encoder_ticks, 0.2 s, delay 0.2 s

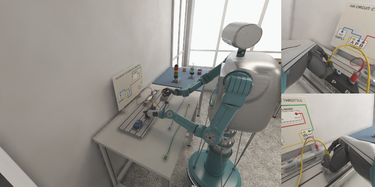R joints 40 27 -73 94 -35 -67 153, 569 -104 923, 73 45 -50, 62 -75 22, 2, tips 21 34 106, 20 57 107, 6 45 63. L joints 9 11 -16 95 -29 -28 110, 579 188 922, 73 -53 -43, -64 -76 -14, 2, tips 21 -35 106, 19 -58 107, 7 -45 63. Torso joints 372. Base. Camera 139 937 1589, 48 -73 -49, -86 -50 -9
2503,2358,1212,3113,1655,1288,3784,2,21,34,106,20,57,107,6,45,63,2150,2177,1868,3127,1722,1733,3296,2,21,-35,106,19,-58,107,7,-45,63,372,0,0,2048

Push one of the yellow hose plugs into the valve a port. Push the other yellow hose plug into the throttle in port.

2503,2362,1215,3125,1666,1283,3770,0,19,50,97,21,44,100,6,45,63,2151,2185,1863,3139,1740,1712,3287,0,18,-49,98,21,-43,98,7,-45,63,371,0,0,2048
